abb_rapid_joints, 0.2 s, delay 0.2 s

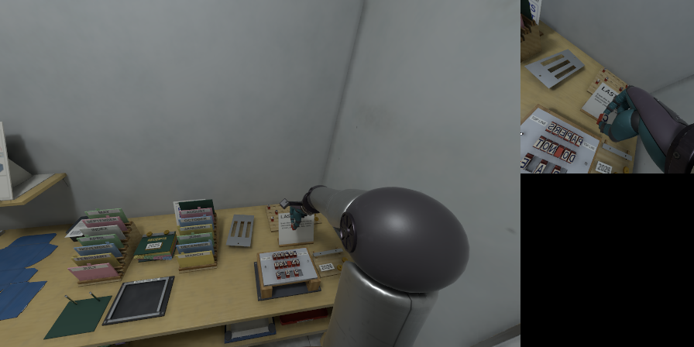R joints 1 13 -10 111 27 29 -34, 511 -28 224, -11 6 -99, 99 7 -10, 5, tips 15 34 124, 16 62 125, 7 45 63, -10 42 56, -22 42 51. Torso joints 658. Base. Camera 31 147 785, 84 -6 -54, -7 -100 0
MoveAbsJ [1.0,12.7,-10.4,111.4,27.4,29.3,-34.2], vmax, fine, tool0;
g_MoveTo 4.6;
Set_thumb [15.2,33.6,123.8];
Set_index [15.8,61.6,125.1];
Set_middle [6.7,44.9,62.7];
Set_ring [-10.4,42.2,56.2];
Set_little [-21.8,41.6,51.4];
Set_torso [658.3];
Set_base [0.0,0.0,0.0];

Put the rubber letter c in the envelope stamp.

MoveAbsJ [10.8,5.9,-5.2,133.5,49.5,18.0,-62.7], vmax, fine, tool0;
g_MoveTo 0.0;
Set_thumb [16.4,45.5,120.0];
Set_index [17.6,49.4,121.1];
Set_middle [6.7,44.9,63.1];
Set_ring [-10.6,42.5,55.9];
Set_little [-21.4,41.6,51.3];
Set_base [-0.1,0.0,0.0];
